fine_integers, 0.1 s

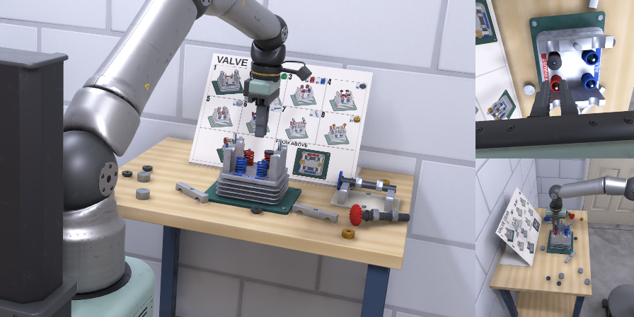R 676 -118 146, 0 0 -100, -100 -1 0, 13. Camera -808 -461 545, 92 24 -29, 28 -96 8
67574,-11764,14614,-22278,22110,12,1256

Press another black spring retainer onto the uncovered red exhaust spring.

67859,-6442,14814,-22316,22083,47,1256
